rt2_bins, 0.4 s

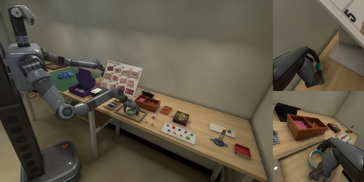R 632 -366 19, 10 14 -99, 83 -55 0, 80, tips 17 -1 123, 28 95 125, 6 95 125, -17 95 121. L 720 329 39, 2 -4 -100, -100 -5 -2, 12, tips 18 -26 108, 26 -64 109, 6 -45 64, -13 -42 57. Base. Camera 111 -1121 670, 53 72 -45, 82 -56 7

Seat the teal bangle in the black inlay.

0 128 128 128 129 128 128 92 128 135 128 127 121 128 128 121 128 129 119 128 128 128 128 128 128 128 255 128 128 128 128 128 128 128 128 128 128 128 128 128 128 128
